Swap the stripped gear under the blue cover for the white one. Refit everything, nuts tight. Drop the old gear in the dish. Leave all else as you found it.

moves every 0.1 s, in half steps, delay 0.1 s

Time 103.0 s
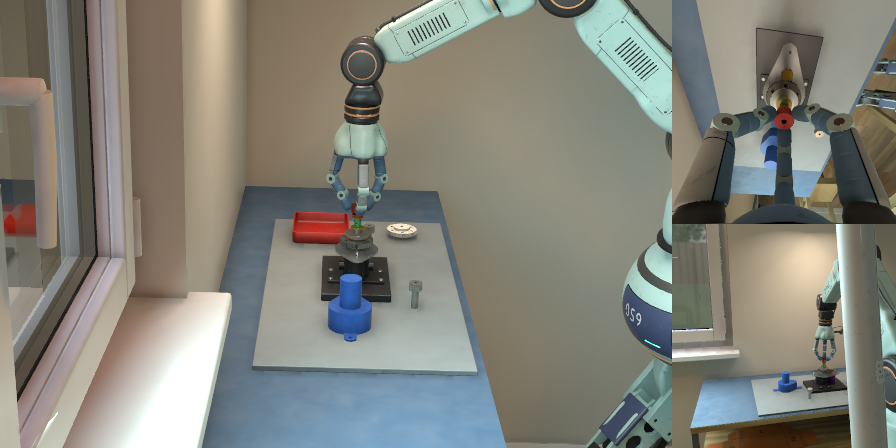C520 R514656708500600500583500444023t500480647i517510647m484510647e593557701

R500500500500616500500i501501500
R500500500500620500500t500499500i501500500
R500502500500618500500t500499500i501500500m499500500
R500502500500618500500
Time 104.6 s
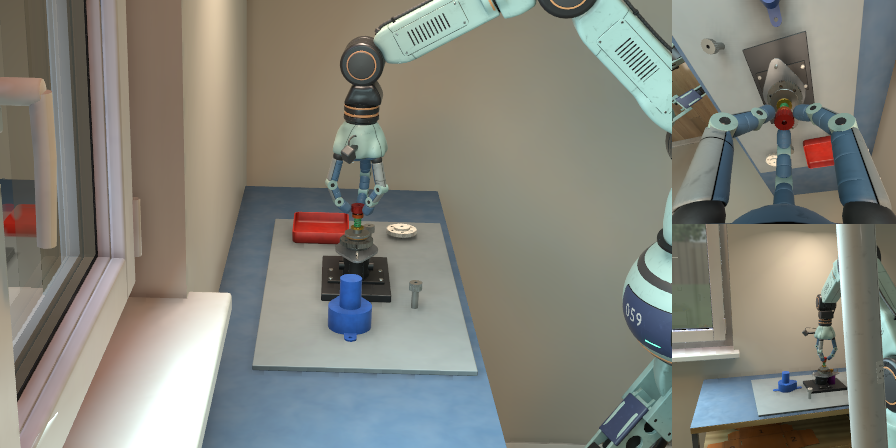C520 R514656708500600500445500584022t500481647i516510647m483510647e593558701

R500500500500516500500t500502499i497498499m503498499
R500500500500454500500t500505497i493496496m506495496
R500498500500408500500t500508495i489494493m510493493
R500498500500386500500i489493493m511494494
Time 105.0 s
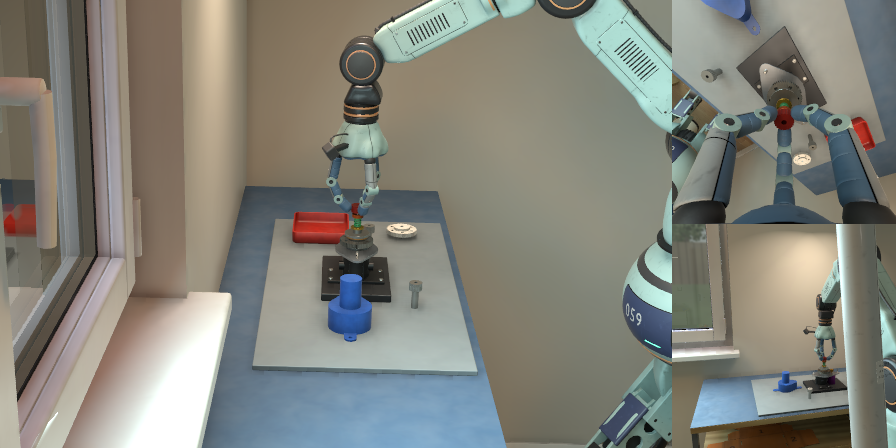C520 R514656708500600500442500581019t500483646i515509647m484509647e593558701

R500498500500384500500i490493494
R500496500500384500500
R500496500500384500500
R501496502499384498500
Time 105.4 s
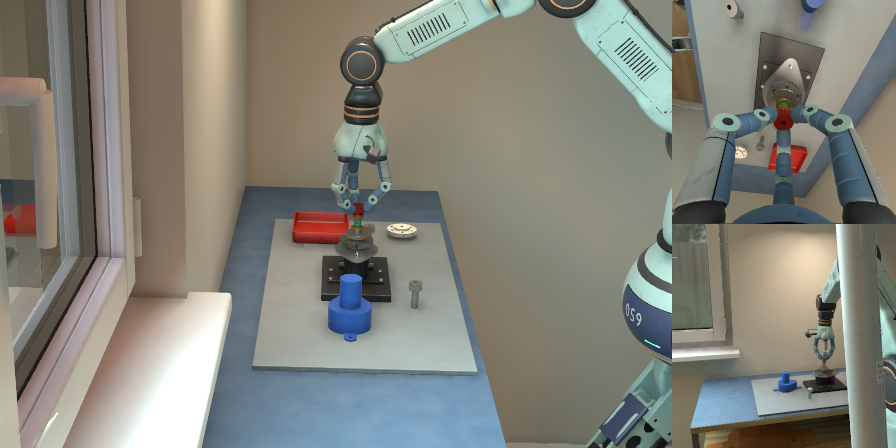C520 R514656708500600500400500509018t500483646i514509646m485508646e593557701

R501496502499382498500
R500496500500382500500
R500496500500384500500
R500496500500384500500
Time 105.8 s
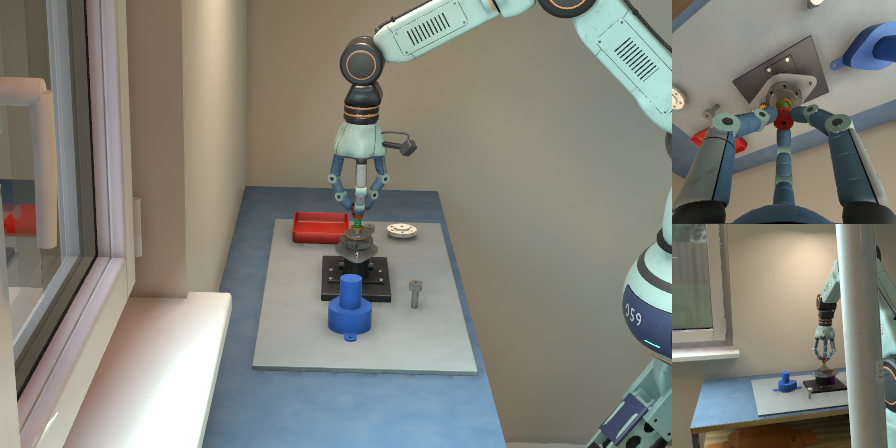C520 R514656708500600500422500437018t500483646i515509646m485508646e593557701

R500496500500384500500
R500496500500384500500
R500496500500384500500
R500500500500388500500
